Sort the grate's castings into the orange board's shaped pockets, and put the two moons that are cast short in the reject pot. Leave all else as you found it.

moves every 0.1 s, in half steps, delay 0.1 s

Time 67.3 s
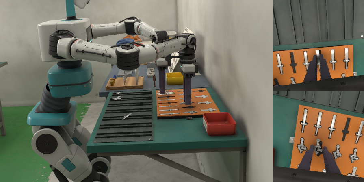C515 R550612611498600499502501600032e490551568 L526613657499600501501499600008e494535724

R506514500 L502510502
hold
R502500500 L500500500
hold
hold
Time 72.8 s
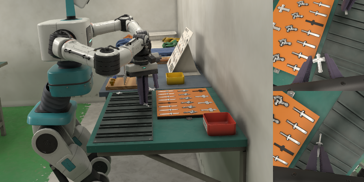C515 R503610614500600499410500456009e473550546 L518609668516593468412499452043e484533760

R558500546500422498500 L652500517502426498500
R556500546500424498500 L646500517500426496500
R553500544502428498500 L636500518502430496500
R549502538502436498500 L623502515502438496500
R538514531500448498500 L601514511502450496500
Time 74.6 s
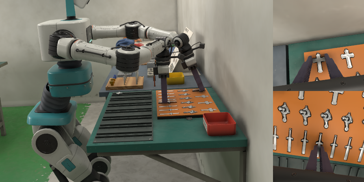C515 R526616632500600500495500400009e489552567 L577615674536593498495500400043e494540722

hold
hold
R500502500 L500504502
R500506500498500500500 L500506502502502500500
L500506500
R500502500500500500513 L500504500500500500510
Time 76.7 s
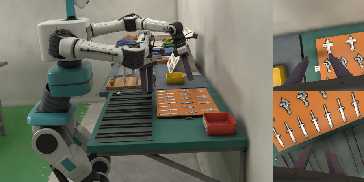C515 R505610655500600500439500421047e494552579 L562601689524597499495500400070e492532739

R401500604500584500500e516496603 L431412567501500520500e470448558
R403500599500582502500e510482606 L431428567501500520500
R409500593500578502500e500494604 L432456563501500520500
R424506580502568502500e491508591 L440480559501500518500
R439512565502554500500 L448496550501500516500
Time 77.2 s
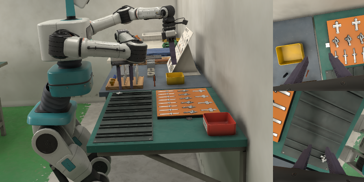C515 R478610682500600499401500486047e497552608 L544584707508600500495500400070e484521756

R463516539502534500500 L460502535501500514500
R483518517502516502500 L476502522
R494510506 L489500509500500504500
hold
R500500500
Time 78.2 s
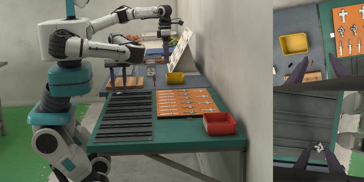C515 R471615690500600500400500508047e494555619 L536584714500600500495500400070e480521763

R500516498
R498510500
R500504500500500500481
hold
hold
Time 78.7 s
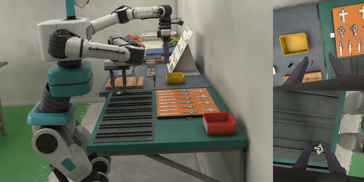C515 R471618690500600500400500507047e494557619 L536584714500600500495500400070e480521763

hold
R500500500500500500492
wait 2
R500490500500500500504
R502480498
R509472487
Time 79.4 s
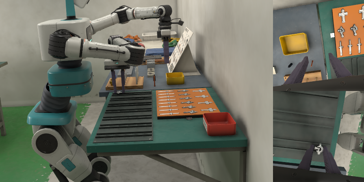C515 R471616690500600500400500507032e494557619 L536584714500600500495500400070e480521763

R518468477498498500500
R527464462498494500500
R538460447498494500500e516458443
R549466432496492500500e515448429
R560472421496490500500e508464415
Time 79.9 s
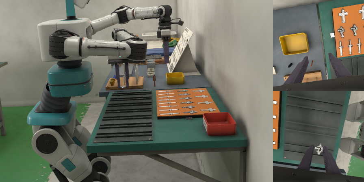C515 R479606679501600499400501503032e497550610 L536584714500600500495500400070e480521763

R567484409496490500500e499482408
R573496400496488500500
R578500394494486500500
R582500390494486500500
R584500387496488498500
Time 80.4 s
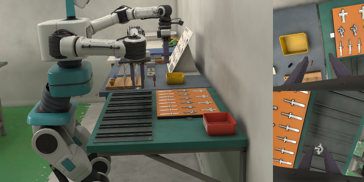C515 R499604652500600496400500491032e496545583 L536584714500600500495500400070e480521763

R586500385496486498500
R586500385494486498500
R588500385494486498500
R588498383496486496500e470486450
R588498383496486496500e473486458
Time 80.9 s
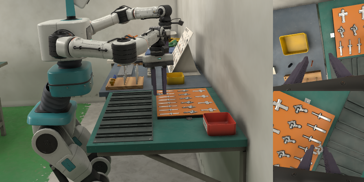C515 R522604620501600492402499478032e486544561 L536584714500600500495500400070e480521763

R588500385496484496500e480494471
R586500387494484498500e487492481
R584500387494486496500
R584498391496488496500
R581498396496488496500
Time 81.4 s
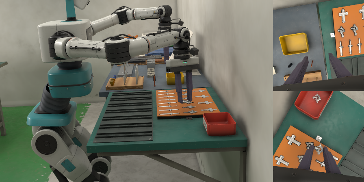C515 R546603587503599489406499465032e481541553 L536584714500600500495500400070e480522763

R575500404496488496500
R570500415496488496500
R561500425496490496500
R550500440496492496500
R541498455496492496500
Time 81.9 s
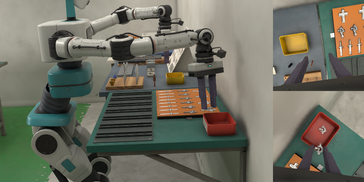C515 R564604562505599488410499456032e485541559 L536584714500600500495500400070e480522763

R530498472
R519500485
R510500495498498498500
hold
hold
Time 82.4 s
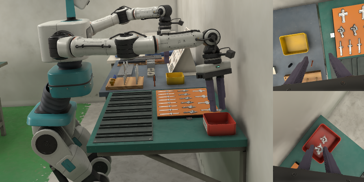C515 R569603556507599486412500453032e489540566 L536584714500600500495500400070e480522763

R500516502
R500532500
R502542500500498500500
R502544502
R500538502500498498500
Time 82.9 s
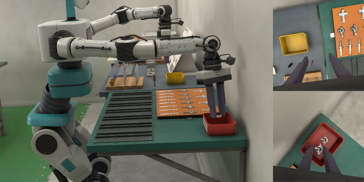C515 R570611556507599486412500452032e489543566 L536584714500600500495500400070e480522763

R500530500
R500518500 L500500500
R500510500502500500510
R500504500500500500507
hold
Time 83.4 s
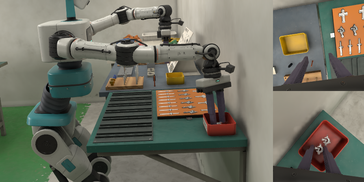C515 R570617556508599487412501452032e489547566 L536584714500600500495500400070e480522763

hold
R500498500
R500488500
R500474500
R500460500
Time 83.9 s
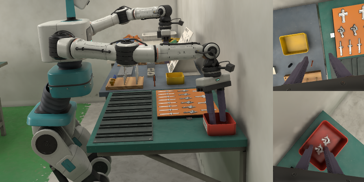C515 R570615556508599486412500452039e489546566 L536584714500600500495500400070e480522763

R498452500
R496442498502500502500
R490436497502500502531
R471430494504500502500
R451428486506502504500e466466446 L500500500
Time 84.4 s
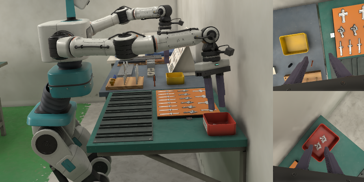C515 R568599556508599487412501452039e488540564 L536584714500600500495500400070e480522763

R436428481511502507500
R428436479513500507500
R428462479511500507500
R430490481511502507500
R447502486509502507500
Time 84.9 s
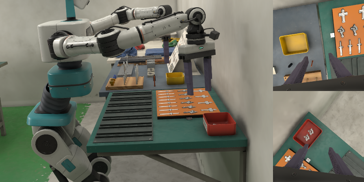C515 R550584551503600496412501453070e476534548 L536584714500600500495500400070e480522763

R463504491506500506500
R480502495
hold
hold
hold
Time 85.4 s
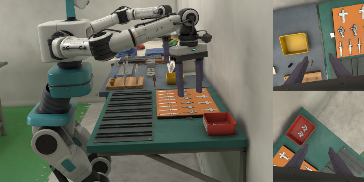C515 R543584549501600500412500453070e470536542 L536584714500600500495500400070e480522763

L517500487
L536500471
L551502458
L560502449
L564500449
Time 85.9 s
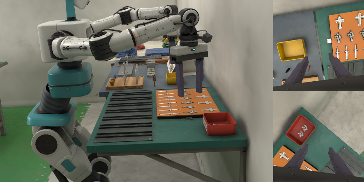C515 R543584549500600500412500453070e470536542 L545584707499600500495500400070e485522754

L561500451
L545500463
L530498476
L515498489
hold
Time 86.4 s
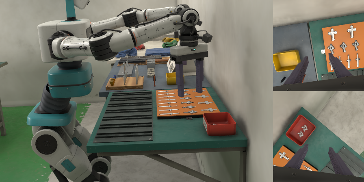C515 R543584549500600500412500453070e470536542 L557584697499600500495500400070e492524732

hold
hold
hold
hold
hold
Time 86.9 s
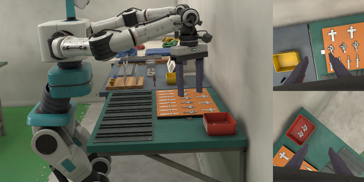C515 R543584549500600500412500453070e470536542 L558584697500600500495500400070e492524732

hold
hold
hold
hold
hold
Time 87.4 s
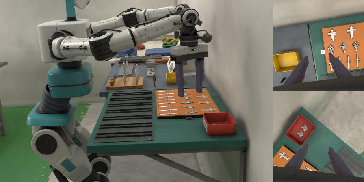C515 R543584549500600500412500453070e470536542 L558584697500600500495500400070e492524732

done
